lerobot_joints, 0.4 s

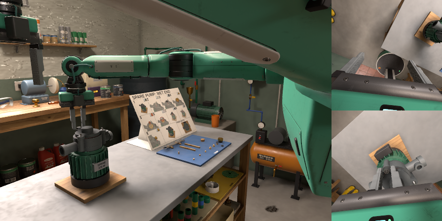R joints 89 13 -88 43 -91 90 -110, 801 -144 1035, 1 1 -100, -63 -77 -1, 21. L joints 114 33 -99 81 -71 97 -133, 657 194 1225, 0 0 -100, 0 -100 0, 110. Torso joints 687. Base. Camera 229 518 1265, 33 -92 -21, -94 -34 -1
{"right_j1.pos": 89.4, "right_j2.pos": 12.7, "right_j3.pos": -88.3, "right_j4.pos": 43.4, "right_j5.pos": -91.3, "right_j6.pos": 89.7, "right_j7.pos": -110.0, "right_grip.pos": 19, "left_j1.pos": 113.8, "left_j2.pos": 32.8, "left_j3.pos": -99.3, "left_j4.pos": 80.6, "left_j5.pos": -71.1, "left_j6.pos": 96.9, "left_j7.pos": -132.6, "left_grip.pos": 100, "t1.pos": 687.3, "forward.pos": 0.0, "left.pos": 0.0, "turn_left.pos": 0.0}

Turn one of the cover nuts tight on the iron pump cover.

{"right_j1.pos": 89.5, "right_j2.pos": 12.6, "right_j3.pos": -88.5, "right_j4.pos": 43.2, "right_j5.pos": -91.3, "right_j6.pos": 89.9, "right_j7.pos": -136.5, "right_grip.pos": 0, "left_j1.pos": 113.8, "left_j2.pos": 32.8, "left_j3.pos": -99.3, "left_j4.pos": 80.6, "left_j5.pos": -71.1, "left_j6.pos": 96.9, "left_j7.pos": -132.6, "left_grip.pos": 100, "t1.pos": 687.3, "forward.pos": 0.0, "left.pos": 0.0, "turn_left.pos": 0.0}
